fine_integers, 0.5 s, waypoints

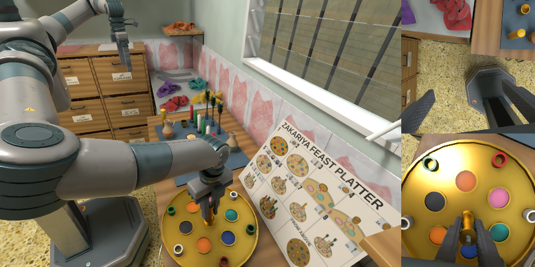R 422 -629 59, 0 0 -100, 100 6 0, 25. L 415 195 325, 0 0 -100, 0 -100 0, 128. Base. Camera 204 -938 633, 42 70 -57, 86 -51 0
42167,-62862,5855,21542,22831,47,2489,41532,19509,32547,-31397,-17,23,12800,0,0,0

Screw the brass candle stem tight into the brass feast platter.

42162,-62754,5896,29160,11628,25,10,41559,19625,32483,-31405,-17,11,12800,36,13,2
